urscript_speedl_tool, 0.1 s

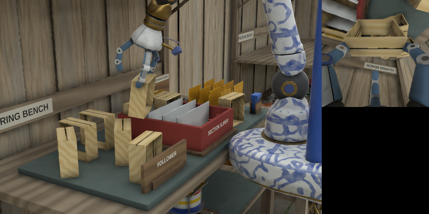R -81 250 1256, -39 91 14, -64 -15 -75, 104, tips 0 -68 146, 59 35 146, -38 22 146. Base. Camera 1373, 0 27 96, 100 1 0

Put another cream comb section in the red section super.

speedl(in_tool([-0.086, -0.138, 0.014, 0.15, -0.10, 0.68]), a=5)
rq_move(96)
set_thumb([0.000, 0.000, 0.000])
set_index([0.000, 0.000, 0.000])
set_middle([0.000, 0.000, 0.000])
set_base([0.000, 0.000, 0.00])
